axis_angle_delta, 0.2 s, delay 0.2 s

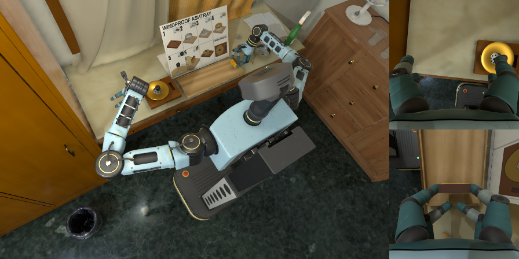R 495 -392 833, 0 34 -94, 100 0 0, 47, tips 19 -31 131, 19 32 131, -19 12 127, -19 -12 127. L 483 303 959, 47 5 -88, 10 -100 0, 112, tips 19 77 125, 19 -77 125, -19 -77 124, -19 77 125. Base. Camera -107 453 1903, 28 -31 -91, -52 -85 13

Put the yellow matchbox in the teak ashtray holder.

right position: 0.5 7.0 4.6; rotation: 0.34 0.92 0.21 0.1; gripper: 3.4; thumb: 0.0 0.4 0.0; index: 0.0 -0.7 -0.1; middle: 0.0 1.3 0.4; ring: 0.0 -1.3 0.4
left position: 0.0 0.0 0.0; gripper: 11.1; index: 0.0 0.0 0.0; middle: 0.0 -0.1 -0.1; ring: 0.0 0.1 -0.1
base: 0.0 0.0 0.0
